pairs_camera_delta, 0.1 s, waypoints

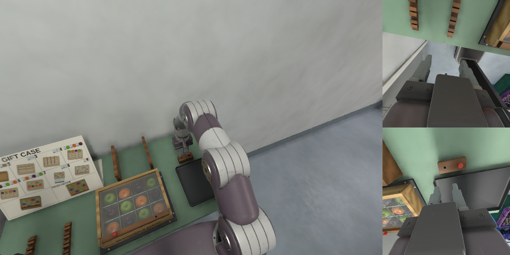R -45 135 928, -1 70 71, 92 -28 28, 31. L -494 473 541, 0 69 72, 92 -29 28, 70. Base. Camera 888, 0 -69 -72

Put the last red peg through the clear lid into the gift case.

R: position x=+28 y=-16 z=+42 rotation rx=+0.7 ry=-0.1 rz=-0.5 | L: position x=+0 y=+0 z=+0 rotation rx=+0.1 ry=+0.0 rz=+0.3 | base forward=+1 left=-1 turn_left=+0.0
